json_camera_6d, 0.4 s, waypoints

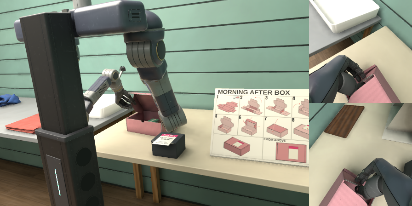R 59 22 1414, -9 51 85, 88 44 -17, 7, tips 12 32 125, 22 52 126, 5 55 126, -12 50 122, -27 50 109. L -123 2 1544, 76 59 27, 51 -30 -80, 7, tips 13 -33 125, 22 -54 125, 3 -54 126, -13 -49 121, -28 -50 110. Base. Camera 532, -8 -96 -25
{"right": {"position": [0.059, 0.022, 1.414], "rotation": [0.460, -0.739, 0.492, 0.883, 0.437, -0.170], "gripper": 0.007, "thumb": [0.012, 0.032, 0.125], "index": [0.022, 0.052, 0.126], "middle": [0.005, 0.055, 0.126], "ring": [-0.012, 0.050, 0.122], "little": [-0.027, 0.050, 0.109]}, "left": {"position": [-0.123, 0.002, 1.544], "rotation": [0.392, -0.749, 0.534, 0.514, -0.303, -0.803], "gripper": 0.007, "thumb": [0.013, -0.033, 0.125], "index": [0.022, -0.054, 0.125], "middle": [0.003, -0.054, 0.126], "ring": [-0.013, -0.049, 0.121], "little": [-0.028, -0.050, 0.110]}, "base": [0.000, 0.000, 0.000]}

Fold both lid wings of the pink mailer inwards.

{"right": {"position": [0.060, 0.024, 1.416], "rotation": [0.463, -0.736, 0.494, 0.881, 0.443, -0.165], "gripper": 0.024, "thumb": [0.015, 0.025, 0.124], "index": [0.022, 0.067, 0.125], "middle": [0.005, 0.064, 0.125], "ring": [-0.013, 0.064, 0.122], "little": [-0.028, 0.066, 0.109]}, "left": {"position": [-0.121, 0.005, 1.543], "rotation": [0.403, -0.740, 0.538, 0.503, -0.313, -0.806], "gripper": 0.023, "thumb": [0.015, -0.025, 0.124], "index": [0.022, -0.065, 0.125], "middle": [0.004, -0.065, 0.125], "ring": [-0.013, -0.060, 0.121], "little": [-0.028, -0.065, 0.110]}, "base": [0.000, 0.000, 0.000]}
